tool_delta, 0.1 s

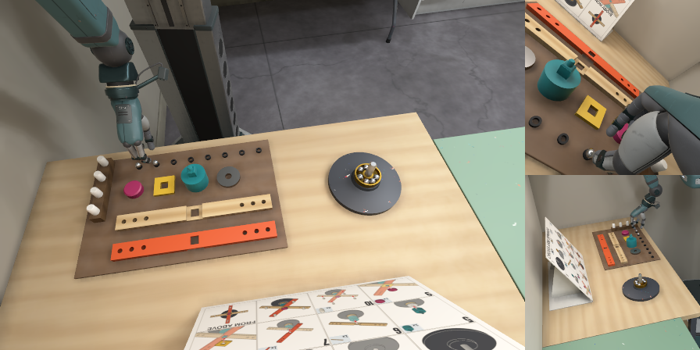R -302 542 398, 0 100 0, 1 0 -100, 13, tips 15 27 124, 15 67 125, 6 43 74. Base. Camera 605, -4 86 52, 100 5 0

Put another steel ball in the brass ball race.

R493499504500500502501t500500500i501500500m500500500 B500500500
